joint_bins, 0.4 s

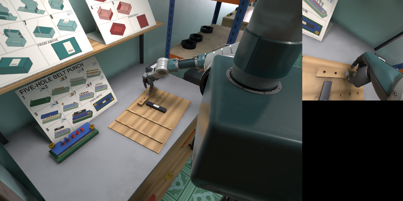R joints -34 67 14 93 39 -41 51, 394 -566 81, 0 0 -100, 81 -58 0, 15, tips 15 26 124, 15 68 126, 6 44 74, -9 40 66, -21 39 60. Torso joints 813. Base. Camera 141 264 736, 20 -73 -66, -96 -29 3

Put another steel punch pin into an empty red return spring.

148 119 106 115 119 136 126 40 128 128 128 128 128 128 128 128 128 128 128 128 128 128 128 128 128 128 128
